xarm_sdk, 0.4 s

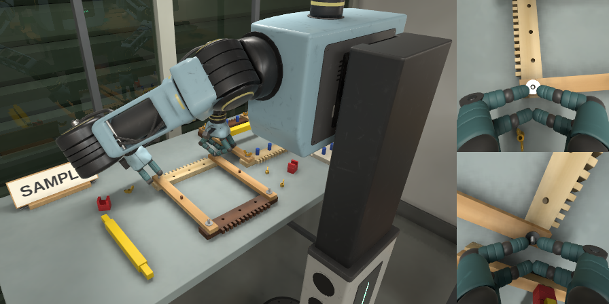R 463 -64 27, 0 0 -100, 92 38 0, 9, tips 19 -13 109, 19 13 109, -19 6 108, -19 -7 108. L 465 190 40, -6 -44 -90, -99 12 0, 8, tips 19 12 109, 19 -12 110, -19 -7 108, -19 7 108. Base. Camera -341 589 641, 65 -57 -50, -65 -76 1
right.set_servo_cartesian([463.3, -64.0, 26.5, -180.0, 0.0, 112.6])
right.set_gripper_position(71)
right.move_thumb(18.6, -12.8, 109.3)
right.move_index(18.6, 12.7, 109.3)
right.move_middle(-18.6, 6.5, 107.6)
right.move_ring(-18.6, -7.2, 108.2)
left.set_servo_cartesian([465.5, 190.2, 40.5, 179.7, -26.5, -96.7])
left.set_gripper_position(60)
left.move_thumb(18.5, 12.1, 109.5)
left.move_index(18.6, -12.1, 109.7)
left.move_middle(-18.6, -7.3, 108.2)
left.move_ring(-18.6, 6.7, 107.9)
base.move(0.0, 0.0, 0.0)

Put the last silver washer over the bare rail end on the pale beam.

right.set_servo_cartesian([463.1, -63.4, 25.3, -179.9, 0.0, 112.6])
right.set_gripper_position(0)
right.move_thumb(18.6, -10.1, 107.7)
right.move_index(18.6, 9.7, 107.4)
right.move_middle(-18.6, 5.3, 106.8)
right.move_ring(-18.6, -6.2, 107.8)
left.set_servo_cartesian([462.0, 190.8, 39.4, 179.6, -28.3, -86.4])
left.set_gripper_position(0)
left.move_thumb(18.5, 9.2, 107.6)
left.move_index(18.6, -8.3, 107.4)
left.move_middle(-18.6, -6.8, 107.4)
left.move_ring(-18.6, 5.6, 107.7)
base.move(-0.1, -0.1, 0.0)
